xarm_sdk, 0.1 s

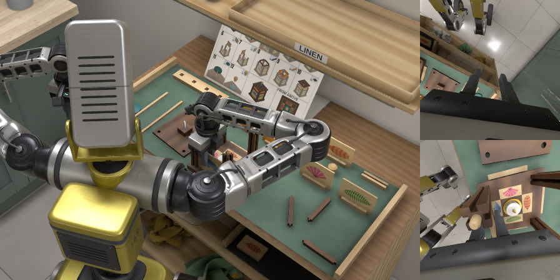R 330 -141 87, 0 0 -100, 91 -42 0, 20. L 278 222 211, 0 0 -100, 10 100 0, 42. Base. Camera -637 -422 1235, 66 19 -73, 27 -96 0
right.set_servo_cartesian([329.6, -141.0, 87.3, -179.9, -0.1, 65.0])
right.set_gripper_position(156)
left.set_servo_cartesian([277.7, 222.4, 210.7, 180.0, -0.2, 174.5])
left.set_gripper_position(322)
base.move(0.0, 0.0, 0.0)

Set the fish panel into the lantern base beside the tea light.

right.set_servo_cartesian([329.6, -140.9, 87.4, -179.8, -0.1, 65.0])
left.set_servo_cartesian([277.6, 222.7, 210.7, 180.0, -0.2, 174.5])
